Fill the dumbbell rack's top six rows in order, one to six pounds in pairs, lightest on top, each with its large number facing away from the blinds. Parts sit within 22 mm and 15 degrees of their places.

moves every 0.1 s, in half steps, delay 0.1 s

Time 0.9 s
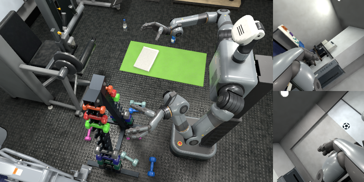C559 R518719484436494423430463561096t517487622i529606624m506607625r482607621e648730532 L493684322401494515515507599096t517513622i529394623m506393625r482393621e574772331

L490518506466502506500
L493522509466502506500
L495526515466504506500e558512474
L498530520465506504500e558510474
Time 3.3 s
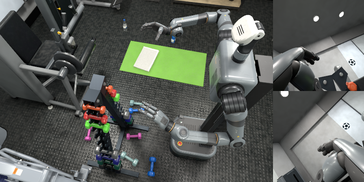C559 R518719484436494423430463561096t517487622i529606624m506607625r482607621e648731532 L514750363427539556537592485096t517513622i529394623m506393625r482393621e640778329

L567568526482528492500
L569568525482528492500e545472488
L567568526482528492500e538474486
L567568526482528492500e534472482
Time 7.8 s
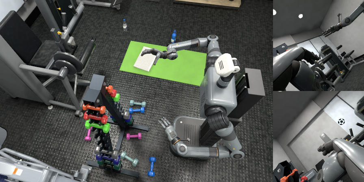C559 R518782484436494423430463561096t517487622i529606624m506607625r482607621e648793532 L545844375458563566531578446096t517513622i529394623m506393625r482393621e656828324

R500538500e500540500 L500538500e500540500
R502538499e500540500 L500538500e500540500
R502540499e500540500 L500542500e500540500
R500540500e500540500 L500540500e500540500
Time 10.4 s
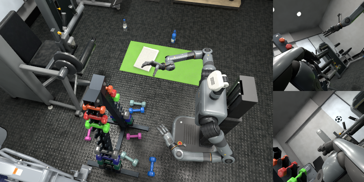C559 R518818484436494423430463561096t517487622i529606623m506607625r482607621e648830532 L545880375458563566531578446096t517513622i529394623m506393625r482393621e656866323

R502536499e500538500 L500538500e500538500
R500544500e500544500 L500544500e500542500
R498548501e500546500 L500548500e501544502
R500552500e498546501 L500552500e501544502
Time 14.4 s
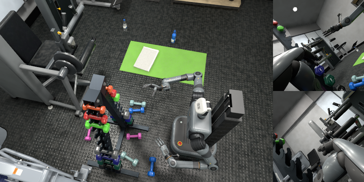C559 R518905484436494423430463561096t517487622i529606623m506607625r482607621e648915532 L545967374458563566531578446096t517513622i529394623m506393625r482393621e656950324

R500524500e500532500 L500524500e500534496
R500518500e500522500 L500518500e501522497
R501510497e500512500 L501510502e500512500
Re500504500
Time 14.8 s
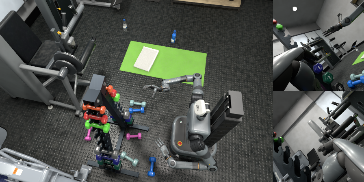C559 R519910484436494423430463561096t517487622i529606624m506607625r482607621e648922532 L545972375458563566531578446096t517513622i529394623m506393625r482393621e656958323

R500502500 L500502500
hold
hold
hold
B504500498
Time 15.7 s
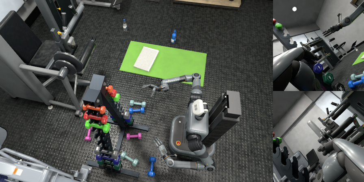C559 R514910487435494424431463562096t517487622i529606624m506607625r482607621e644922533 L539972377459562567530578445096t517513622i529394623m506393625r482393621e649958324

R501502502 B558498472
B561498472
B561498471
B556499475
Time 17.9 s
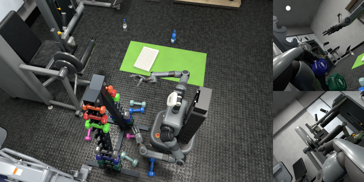C559 R482910518423494436442463573096t517487622i529606623m506607625r487540571e618922543 L489972406471563572521578441096t517513622i529394623m506393625r482393621e589958336

R500516504500502494500t500507502i499493501m500493500
R501536508498502486500t500511502i499489501m500488500
R502556514495504478500t500510501i499486500m500488500
R501572519494506470500t500511500i499488500m500488500
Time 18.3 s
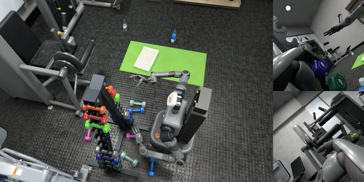C559 R482916520422499437440468574085t517495624i528596625m506598625r487540567e620921542 L489972406471563572521578441096t517513622i529394623m506393625r482393621e589958336

R501582523493506468500t500510500i499488500m500488500
R501588523494506466500t500511500i499494500m500489500
R501588523494506464500t500505500i500495500m500495500
R501588523494506464500t500504500m500497500
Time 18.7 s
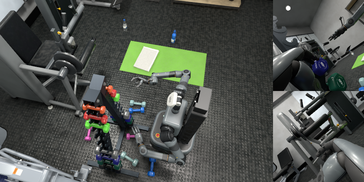C559 R482932524421512440439485577061t517506624i527584625m506585625r487540567e621919542 L489972406471563572521578441096t517513622i529394623m506393625r482393621e589958336

R502586525494508464500t500499500i500499500m500499500
R502588525494508464500t500505500i500497500m500497500r500500499
R501588523494506464500t499500500i500499500m500499500
R499588524495506463500t500502500i500499500m500498500
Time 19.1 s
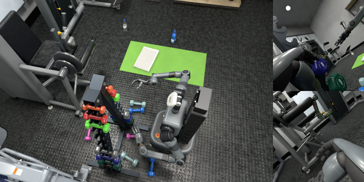C559 R483951529424530443441505581056t517509624i527582625m506582625r487540567e620921542 L489972406471563572521578441096t517513622i529394623m506393625r482393621e589958336

R499586524496506465500i500501500m500501500
R501588523494506464500
R503584523494508464500
R506578519494508466500
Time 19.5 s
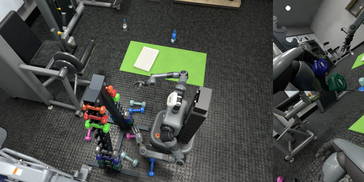C559 R483974535433549444450527583054t517511624i527581625m506582625r487540566e613925544 L489972406471563572521578441096t517513622i529394623m506393625r482393621e589958336

R506576515494506464500
R509574511495506463500
R511570511495506463500
R510570509494508464500
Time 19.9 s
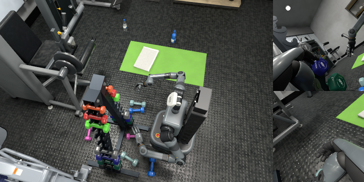C559 R485990538445562445463542583054t517511624i527581625m506582625r487540566e606930545 L489972406471563572521578441096t517513622i529394623m506393625r482393621e589958336

R510572509494506464500
R510572509494506466500
R511570511494506466500
R511572511495506463500
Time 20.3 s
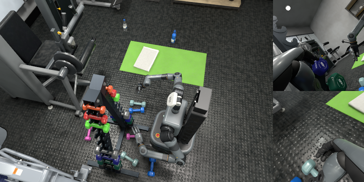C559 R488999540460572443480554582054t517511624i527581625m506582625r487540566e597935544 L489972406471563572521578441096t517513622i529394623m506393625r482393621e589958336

R510572509495506463500
R508572510494508466500
R508568510495508467500
R508564510495506467500
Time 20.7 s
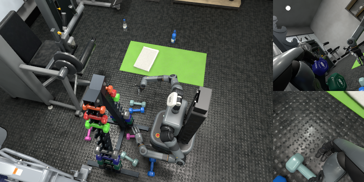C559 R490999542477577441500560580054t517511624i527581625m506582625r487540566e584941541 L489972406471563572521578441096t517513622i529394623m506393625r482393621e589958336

R508550508496504474500
R506538504499502481500
R503520503500502489500
R501508502
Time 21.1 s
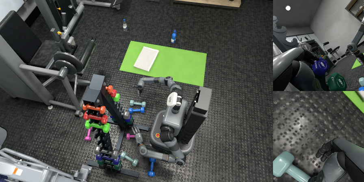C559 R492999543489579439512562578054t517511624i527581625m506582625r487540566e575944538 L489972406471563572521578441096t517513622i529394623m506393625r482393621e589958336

hold
hold
R495510483506500500500
R490524465511500500500
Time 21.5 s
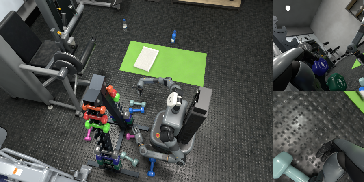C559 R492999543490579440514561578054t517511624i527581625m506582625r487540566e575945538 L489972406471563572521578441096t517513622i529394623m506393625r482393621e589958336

R486536450514500498500e483520481
R486542445518500497500e477524477
R487544449514500498500
R492544460508500499500
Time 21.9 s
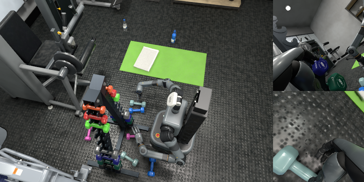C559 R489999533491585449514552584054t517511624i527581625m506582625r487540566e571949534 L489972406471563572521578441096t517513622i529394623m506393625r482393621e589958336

R494540470
R496538476
R497532482
R498528486
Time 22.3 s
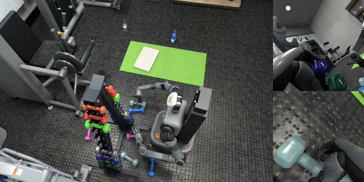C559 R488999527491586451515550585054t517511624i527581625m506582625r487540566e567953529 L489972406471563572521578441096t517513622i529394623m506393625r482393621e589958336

R499514492
hold
R500500500
hold
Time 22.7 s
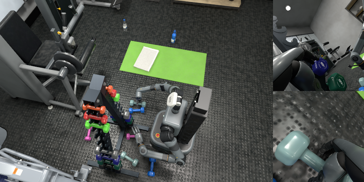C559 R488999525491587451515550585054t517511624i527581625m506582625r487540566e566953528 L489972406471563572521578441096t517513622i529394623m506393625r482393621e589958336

Rt500503500i500497500m500497500
Rt500505500i500495500m500495500
Rm500495500
Rt500504500i500495500m500495500
Rt500504500i500495500m500495500
Rt500504500i500495500m500495500
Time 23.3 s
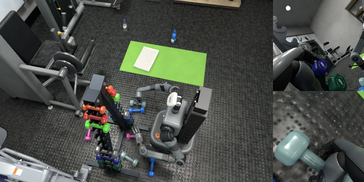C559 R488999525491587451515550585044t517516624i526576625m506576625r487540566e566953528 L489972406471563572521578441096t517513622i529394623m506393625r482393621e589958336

Rt500504500i500495500m500495500
Rt500505500i500495500m500495500
Rt500505500i500495500m500495500
Rt500505500i500495500m500495500
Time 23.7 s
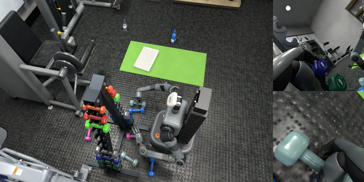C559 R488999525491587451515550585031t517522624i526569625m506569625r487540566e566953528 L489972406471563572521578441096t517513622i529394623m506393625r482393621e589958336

Rt500505500i500495500m500495500
Rt500505500i500495500m500495500
Rt500505500i500500499m500500499
Rt500506500i500501500
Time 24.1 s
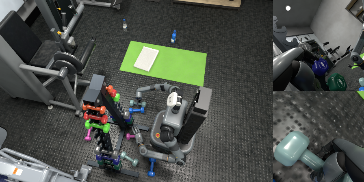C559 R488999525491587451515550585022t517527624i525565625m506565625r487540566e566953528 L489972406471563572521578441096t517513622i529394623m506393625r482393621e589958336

Rt501511497i499494499m500494498
Rt502520493i499487497m500487496r500500497
Rt503527488i499482494m500483493
Rr500500497
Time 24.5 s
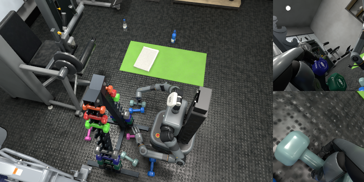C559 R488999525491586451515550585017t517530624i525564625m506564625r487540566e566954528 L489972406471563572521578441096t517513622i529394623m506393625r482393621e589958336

Rt503527490m500485494r500500497
Rt503526490i499485495r500500497
Rr500500497
hold
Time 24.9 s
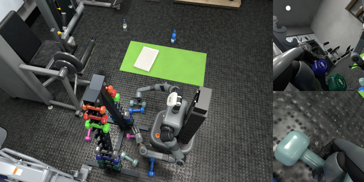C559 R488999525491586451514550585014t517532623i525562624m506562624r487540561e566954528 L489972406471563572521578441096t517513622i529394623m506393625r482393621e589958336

Rr500501497
hold
hold
Rr500501499
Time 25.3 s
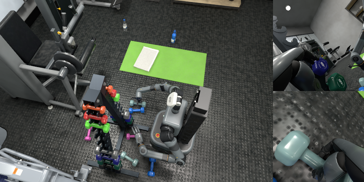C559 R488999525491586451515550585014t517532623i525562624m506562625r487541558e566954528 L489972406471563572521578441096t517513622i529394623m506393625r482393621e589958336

hold
hold
Rt504526490r500501499
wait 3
R500494504t502514496i499492498m500493497
R500492506t500499500i500499500m500499500
Ri500501500m500501500
R500492504t500499500i500501500m500501500
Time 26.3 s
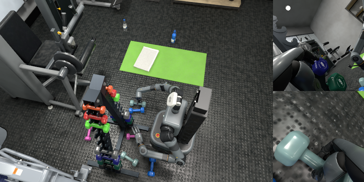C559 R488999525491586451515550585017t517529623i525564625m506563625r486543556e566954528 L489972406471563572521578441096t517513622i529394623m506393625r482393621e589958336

Rt500499499i500501499m500501499
Rt500498500i500501500m500502499
Rt500492500i501507499m500509498r500499504
Rt500490500i501509499m500509498r500499505
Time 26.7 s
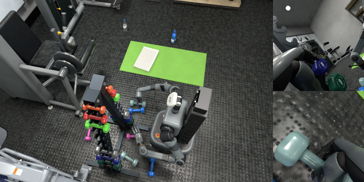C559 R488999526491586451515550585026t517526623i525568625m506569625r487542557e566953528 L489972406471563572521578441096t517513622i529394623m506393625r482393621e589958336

Rt500494500i501508499m500508499r500499505
Ri500503500m500502500r500499505
Rt500504501i500498501m500498501r500499506
Rt500505501m500497501
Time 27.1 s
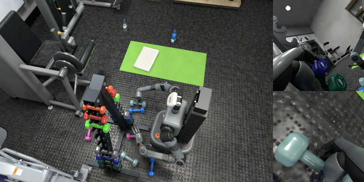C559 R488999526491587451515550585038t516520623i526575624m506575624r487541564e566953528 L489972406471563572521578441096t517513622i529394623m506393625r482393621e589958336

Rt500505500i500496500m500496500
Rt500505500i500495500m500495500
Rt500505500i500495500m500495500
Ri500495500m500495500
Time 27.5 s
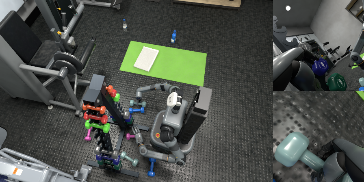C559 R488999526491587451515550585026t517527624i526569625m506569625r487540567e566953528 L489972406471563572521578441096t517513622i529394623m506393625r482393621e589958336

Rt500504500i500495500m500495500
Rt501504499i500498499m500498499
Rt502515495i499493498m500493497r500500498
Rt503525491i499488496m500488495r500500497
Rt503527489i499486495m500486494
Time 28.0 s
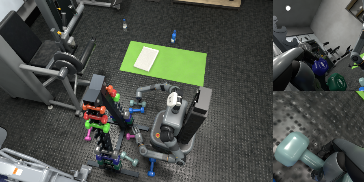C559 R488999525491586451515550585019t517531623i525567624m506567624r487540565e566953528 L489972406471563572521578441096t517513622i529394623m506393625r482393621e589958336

Rt503526490i499485496r500500497
Rr500500497
Rr500500497
Rr500500497
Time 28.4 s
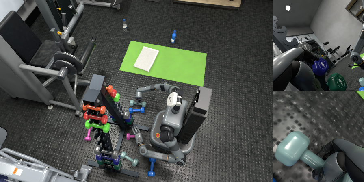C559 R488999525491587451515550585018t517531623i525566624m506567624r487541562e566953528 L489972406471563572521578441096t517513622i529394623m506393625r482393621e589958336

hold
Rr500501497
hold
hold
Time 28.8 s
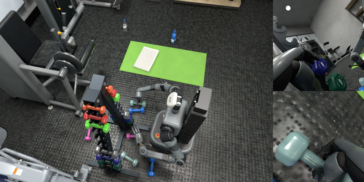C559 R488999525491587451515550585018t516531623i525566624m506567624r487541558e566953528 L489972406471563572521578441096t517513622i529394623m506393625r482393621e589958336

Rr500501498
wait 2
R501478502
R501454502
R497422503494500502500
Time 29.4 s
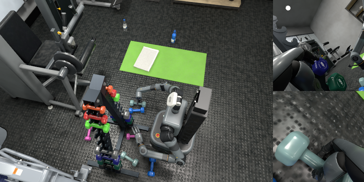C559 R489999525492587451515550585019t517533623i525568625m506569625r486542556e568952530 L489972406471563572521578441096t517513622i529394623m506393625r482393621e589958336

R491392504487500505500
R489358509483500505500
R491354510482500503500e532462536
R492364506483506505500e529470527
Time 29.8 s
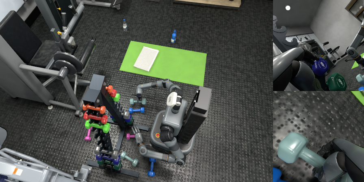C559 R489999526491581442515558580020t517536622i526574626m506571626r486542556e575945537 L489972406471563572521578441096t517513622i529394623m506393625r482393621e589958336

R495382498486514504500e521470524
R493426488496524502500e510474518
R491456484504532498500
R496470484507536495500
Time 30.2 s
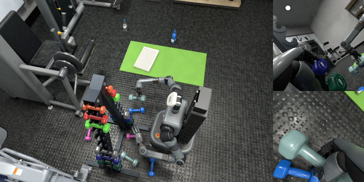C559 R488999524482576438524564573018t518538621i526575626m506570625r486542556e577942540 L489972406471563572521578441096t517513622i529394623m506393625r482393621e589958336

R495444493509536496500
R496442491511536495500
R495458489511536495500
R496470484510536494500
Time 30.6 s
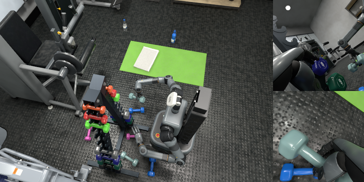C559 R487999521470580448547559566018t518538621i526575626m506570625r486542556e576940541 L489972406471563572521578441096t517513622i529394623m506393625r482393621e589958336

R494464485510534494500
R493458483510534494500
R495460483511534489500
R494460481510534487500
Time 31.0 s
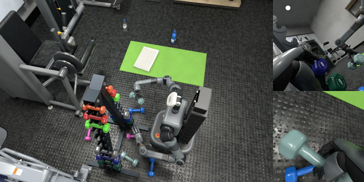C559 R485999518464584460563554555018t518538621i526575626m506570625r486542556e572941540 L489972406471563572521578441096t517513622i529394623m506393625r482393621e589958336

R493456483508534488500e463508483
R492454482507534486500e457506481
R492454480506534484500e453490487
R489452479506532484500e449478491
